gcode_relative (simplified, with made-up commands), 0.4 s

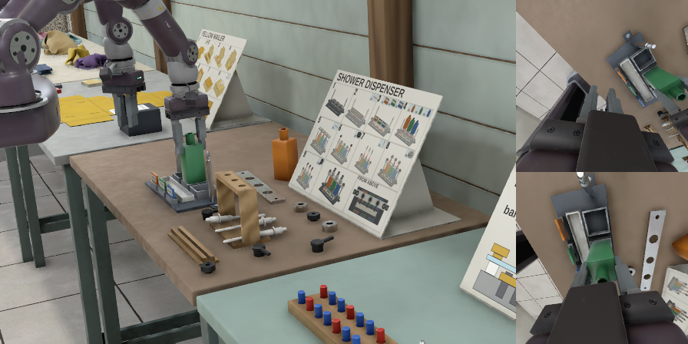R 451 111 114, 0 0 -100, 99 11 0, 46. L 323 216 172, 0 0 -100, 72 -69 0, 20. Base. Camera 63 -1848 615, 26 92 -28, 95 -29 -7

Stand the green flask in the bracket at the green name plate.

T1 G91 G1 X-0.1 Y0.2 Z-8.6 A-0.1 B0.1 C0.0 S55.7
